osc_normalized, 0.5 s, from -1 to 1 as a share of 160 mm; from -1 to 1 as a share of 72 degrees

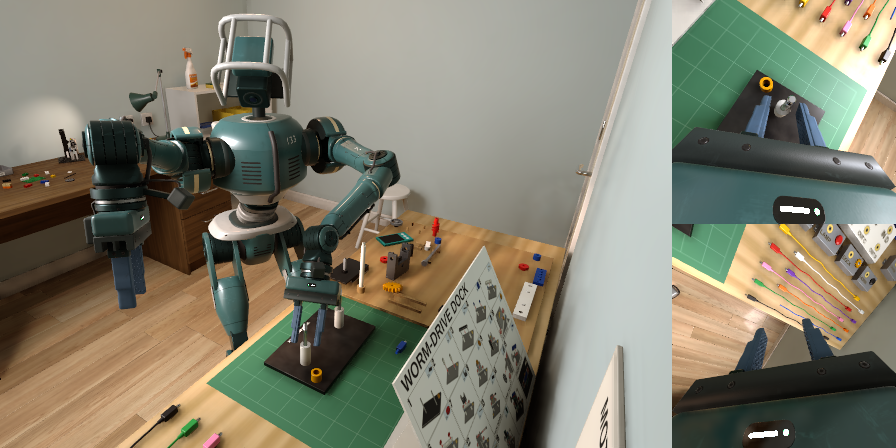R 638 -406 293, 26 -7 -96, 93 -25 27, 50. L 605 -118 71, 49 -40 -78, -64 -77 0, 36. Base. Camera 1201 -393 637, -79 45 -42, 48 88 3

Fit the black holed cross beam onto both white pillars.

[0.000, 0.000, 0.000, 0.000, 0.000, 0.000, 0.09, -0.045, 0.036, 0.200, 0.000, 0.000, 0.000, 0.34, 0.000, 0.000, 0.000]
